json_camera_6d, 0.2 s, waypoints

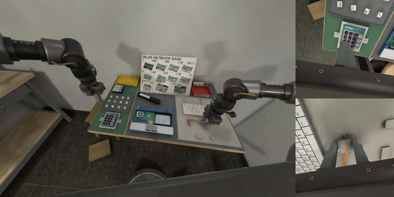R 376 156 642, 0 67 74, -8 74 -67, 34. L -291 7 591, 0 67 74, 99 10 -9, 0. Base. Camera 609, 0 -67 -74
{"right": {"position": [0.376, 0.156, 0.642], "rotation": [0.997, 0.056, -0.051, -0.076, 0.741, -0.667], "gripper": 0.034}, "left": {"position": [-0.291, 0.007, 0.591], "rotation": [0.139, -0.735, 0.663, 0.990, 0.104, -0.093], "gripper": 0.000}, "base": [0.000, 0.000, 0.000]}

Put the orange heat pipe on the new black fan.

{"right": {"position": [0.376, 0.156, 0.642], "rotation": [0.997, 0.057, -0.051, -0.076, 0.741, -0.667], "gripper": 0.000}, "left": {"position": [-0.291, 0.007, 0.591], "rotation": [0.139, -0.735, 0.663, 0.990, 0.104, -0.093], "gripper": 0.001}, "base": [0.000, 0.000, 0.000]}
